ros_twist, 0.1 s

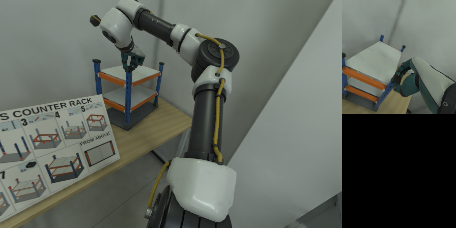R 414 -677 366, 19 -28 -94, -19 -95 24, 22, tips 15 28 124, 23 64 125, 6 64 125, -10 40 58, -21 38 54. Base. Head -76 29. Camera 113 -94 555, 10 -84 -53, -95 -24 19

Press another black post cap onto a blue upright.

twist: {linear: {x: 0.000, y: 0.000, z: -0.032}, angular: {x: 0.00, y: 0.00, z: 0.00}}
gripper: {position: 0.007}
thumb: {thumb_x: 0.000, thumb_y: 0.000, thumb_z: 0.000}
index: {index_x: 0.000, index_y: 0.000, index_z: 0.000}
middle: {middle_x: 0.000, middle_y: 0.000, middle_z: 0.000}
ring: {ring_x: 0.000, ring_y: 0.000, ring_z: 0.000}
little: {little_x: 0.000, little_y: 0.000, little_z: 0.000}
cmd_vel: {linear: {x: 0.000, y: 0.000}, angular: {z: 0.00}}
head: {pan: 0.00, tilt: 0.00}
